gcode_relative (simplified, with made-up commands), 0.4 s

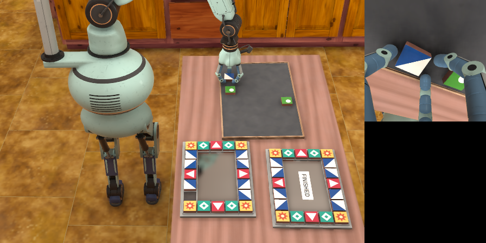R -35 -472 788, -2 0 -100, -100 6 2, 50, tips 0 -52 147, 20 12 147, -20 12 146. Base. Camera -1670 -380 2104, 72 5 -69, 3 -100 -4

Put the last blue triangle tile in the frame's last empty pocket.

G91 G1 X0.0 Y0.0 Z0.0 A0.0 B0.0 C0.0 S33.6
M100 (thumb) 0.0 9.0 0.0
M100 (index) -5.9 -4.0 0.0
M100 (middle) 7.5 -3.7 0.3
